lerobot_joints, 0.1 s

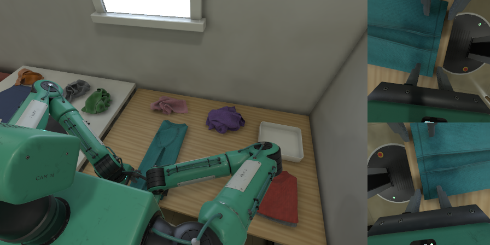R joints 69 25 -111 135 47 -76 26, 290 -29 30, 6 17 -98, 100 1 7, 38. L joints 86 29 -130 140 44 -62 33, 290 94 32, 7 -17 -98, -100 0 -7, 39. Torso joints 627. Base. Camera 50 -264 871, 60 22 -77, 28 -96 -5
{"right_j1.pos": 69.4, "right_j2.pos": 25.3, "right_j3.pos": -111.2, "right_j4.pos": 134.7, "right_j5.pos": 47.4, "right_j6.pos": -76.0, "right_j7.pos": 25.8, "right_grip.pos": 34, "left_j1.pos": 85.8, "left_j2.pos": 29.4, "left_j3.pos": -129.5, "left_j4.pos": 140.0, "left_j5.pos": 44.2, "left_j6.pos": -61.6, "left_j7.pos": 32.8, "left_grip.pos": 35, "t1.pos": 627.0, "forward.pos": 0.0, "left.pos": 0.0, "turn_left.pos": 0.0}

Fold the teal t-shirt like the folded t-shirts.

{"right_j1.pos": 68.7, "right_j2.pos": 25.3, "right_j3.pos": -111.8, "right_j4.pos": 134.0, "right_j5.pos": 46.3, "right_j6.pos": -75.5, "right_j7.pos": 25.6, "right_grip.pos": 34, "left_j1.pos": 83.7, "left_j2.pos": 30.1, "left_j3.pos": -128.9, "left_j4.pos": 139.0, "left_j5.pos": 43.4, "left_j6.pos": -62.0, "left_j7.pos": 31.5, "left_grip.pos": 35, "t1.pos": 626.8, "forward.pos": 0.0, "left.pos": 0.0, "turn_left.pos": 0.0}
